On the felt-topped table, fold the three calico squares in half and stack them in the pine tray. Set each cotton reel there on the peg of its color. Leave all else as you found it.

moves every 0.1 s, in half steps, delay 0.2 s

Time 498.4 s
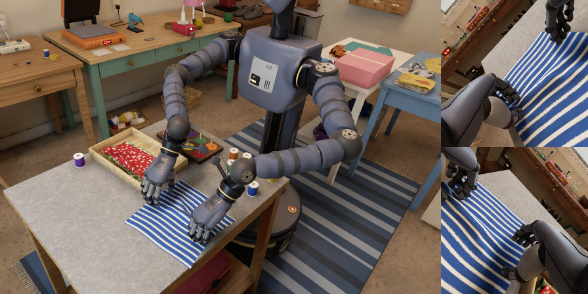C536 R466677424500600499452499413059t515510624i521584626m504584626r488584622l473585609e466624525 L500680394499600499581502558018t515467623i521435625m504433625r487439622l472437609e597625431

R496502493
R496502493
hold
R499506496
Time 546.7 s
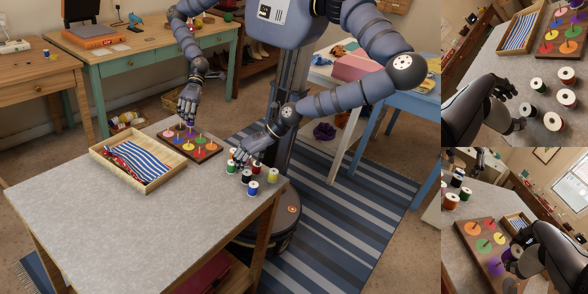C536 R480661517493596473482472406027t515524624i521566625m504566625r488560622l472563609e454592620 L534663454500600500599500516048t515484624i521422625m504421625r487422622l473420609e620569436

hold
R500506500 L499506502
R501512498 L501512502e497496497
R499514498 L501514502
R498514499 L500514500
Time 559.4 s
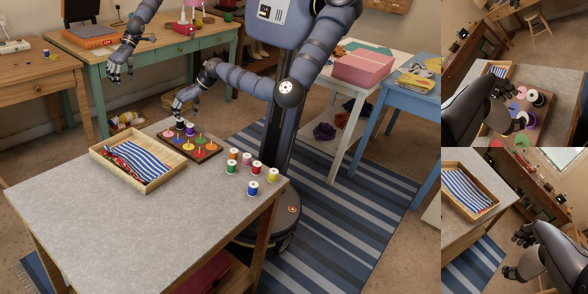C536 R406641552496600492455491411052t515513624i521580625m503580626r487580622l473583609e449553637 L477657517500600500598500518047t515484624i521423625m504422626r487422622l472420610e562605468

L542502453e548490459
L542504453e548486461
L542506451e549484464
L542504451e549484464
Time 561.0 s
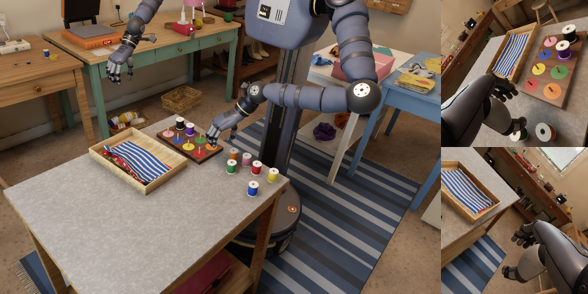C536 R406641552496600492455491411052t515513624i521580625m503580626r487580622l473583609e449554637 L512659478500600500598500519047t515484624i521423625m504422626r487422622l472420610e603592444

L530516467
L524518473
L518518480
L511518489
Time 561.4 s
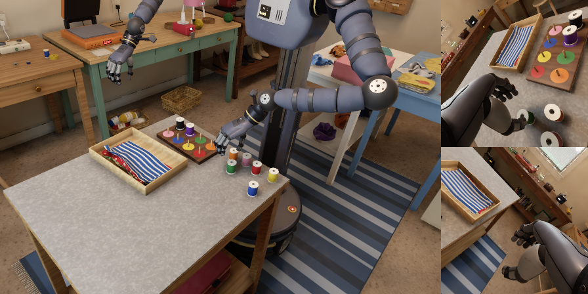C536 R406641552496600492455491411052t515513624i521580625m503580626r487580622l473583609e449554637 L519661469500600500598500519047t515484624i521423625m504422626r487422622l472420610e612588443

L506518493500498500500
L503516497
L501508498500500500500
hold
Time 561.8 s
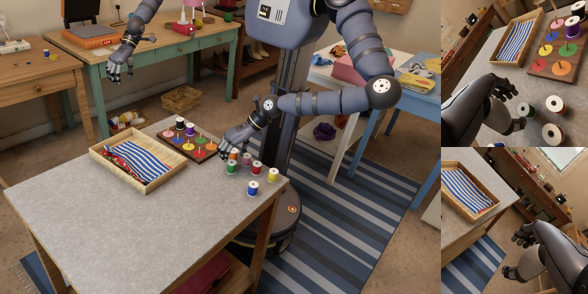C536 R406641552496600492455491411052t515513624i521580625m503580626r487580622l473583609e449554637 L521665467500600500598500520047t515484624i521423625m504422626r487422622l472420610e615588443

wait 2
L500510500
L500518500
L500522500
L500522500
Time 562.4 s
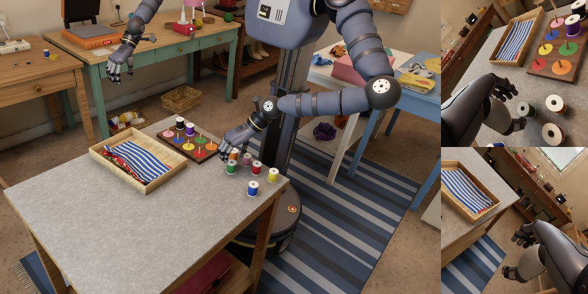C536 R406641552496600492455491411052t515513624i521580625m503580626r487580622l473583609e449554637 L521666467500600500598500520047t515484624i521423625m504422626r487422622l472420610e614588444

L500522500
L500520500
L500520500
L500520500
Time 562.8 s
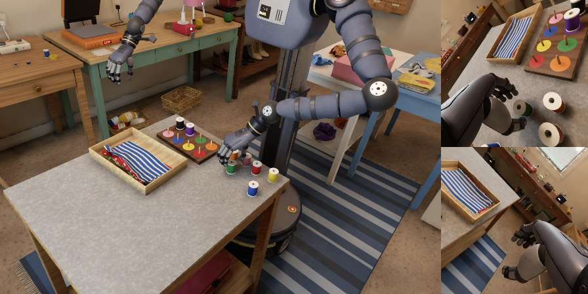C536 R406641552496600492455491411052t515513624i521580625m503580626r487580622l473583609e449554637 L521670467500600500598500520047t515484624i521423625m504422626r487422622l472420610e614590445

L500518500
L500514500e495498497
hold
hold
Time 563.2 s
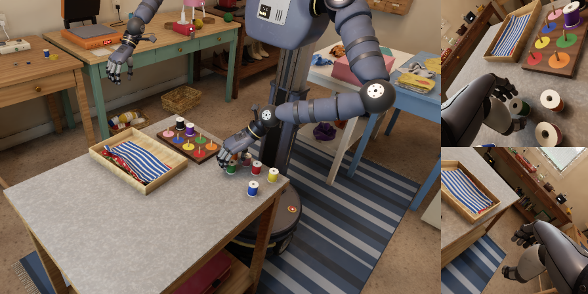C536 R406641552496600492455491411052t515513624i521580625m503580626r487580622l473583609e449554638 L521674467500600500598500520047t515484624i521423625m504422626r487422622l472420610e613592446

hold
Lt500494500i500505500m500506500r500505500l500504500
hold
Li500505500m500506500r500505500
Lt500496500i500505500m500506500r500505500l501504500
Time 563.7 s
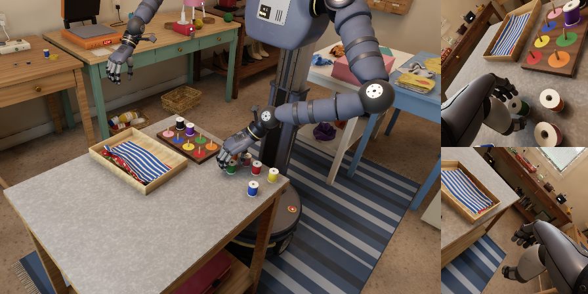C536 R406641552496600492455491411052t515513624i521580625m503580626r487580622l473583609e449554638 L521674467500600500598500520041t515481624i521425625m504425626r487424622l472422610e613592445

Li500505500m500506500r500505500
Lt500497500i500505500m500506500r500505500l500504500
Lt500497500i500505500m500506500r500505500l500504500
Lt500501500i500505500m500501500r500505500l500504500
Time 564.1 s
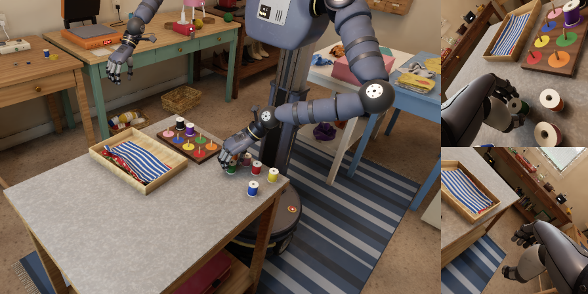C536 R406641552496600492455491411052t515513624i521580625m503580626r487580622l473583609e449554638 L521674467500600500598500520031t515477624i521431625m504432626r487430622l473426610e613592445

Lt500499500i500501500m500501499r500507500l500507500
Lt500492499i499502499m500502499l500508500
Lt501486497i499504498m500504498
Lt501489498
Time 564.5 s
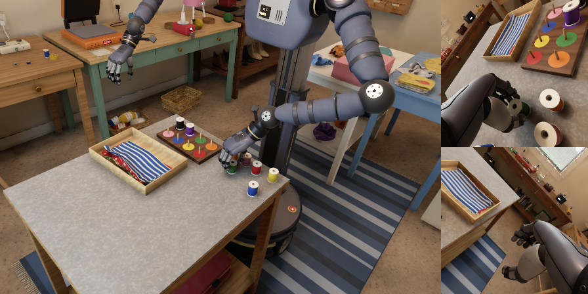C536 R406641552496600492455491411052t515513624i521580625m503580626r487580622l473583609e449554638 L521674467500600500598500520029t515478625i522435626m504434626r487437622l472431610e613592445

Lt500490498i500506499m500505499r500501500l500502500
hold
Lr500501500
hold
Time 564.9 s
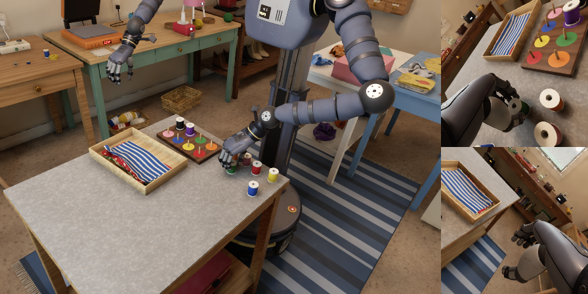C536 R406641552496600492455491411052t515513624i521580625m503580626r487580622l473583609e449554638 L521674467500600500598500520026t516475624i521434625m503435626r487440622l472438610e613592445

hold
L500496500
L500488500
L500480500
L502476501
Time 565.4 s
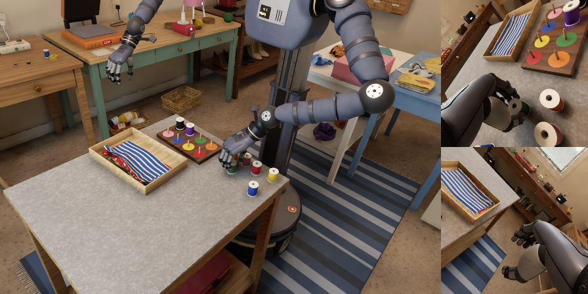C536 R406641552496600492455491411052t515513624i521580625m503580626r487580622l473583609e449554638 L521674467500600500598500520026t515476624i521434626m503435626r487441622l472439610e613592445

L500470500
L498462501
L494456507
L490454516
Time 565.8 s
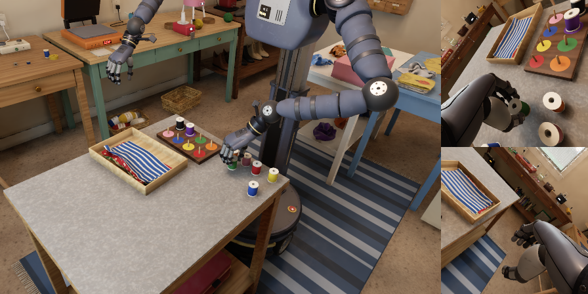C536 R406641552496600492455491411052t515513624i521580625m503580626r487580622l473583609e449554638 L521668467500600500598500520026t515476624i521434626m503435626r487441622l472439610e614589444

L481460524
L475470531
L469478537e464506496
L466486543500498500500e456512501
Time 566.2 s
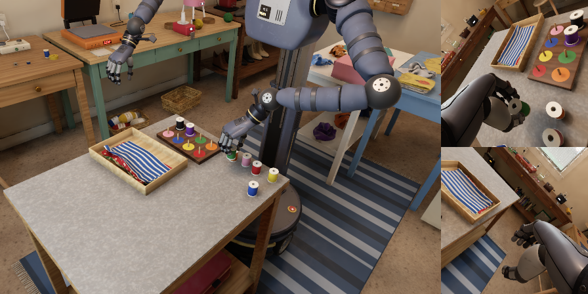C536 R406641552496600492455491411052t515513624i521580625m503580626r487580622l473583609e449554638 L519658470500600500598500520026t515476624i521434626m503435626r487441622l472439610e613587442

L465492544
L467498545
L468502543
L468504543
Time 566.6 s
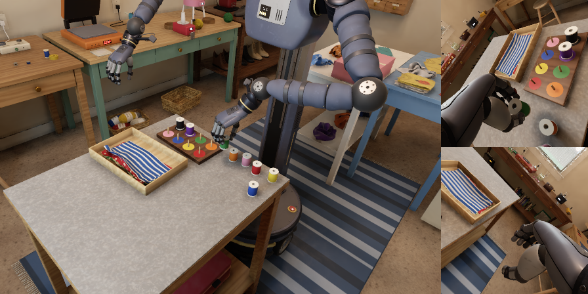C536 R406641552496600492455491411052t515513624i521580625m503580626r487580622l473583609e449553637 L512654479500600500598500520026t515476624i521434626m503435626r487441622l472439610e605590443

L466504543
L465504544500498500500
L465504544e448516517
L467504545
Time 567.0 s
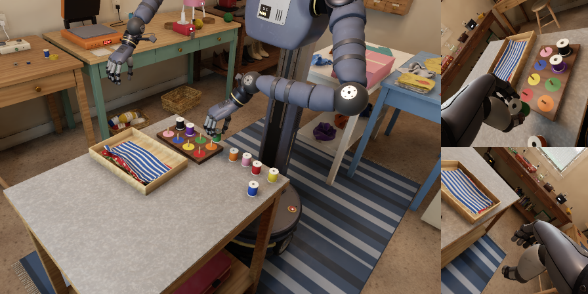C536 R406641552496600492455491411052t515513624i521580625m503580626r487580622l473583609e449554637 L505654488500600500598500521026t515476624i521434626m503435626r487441622l472439610e595596447

L466504543
L468506543
L471510540
L474512534
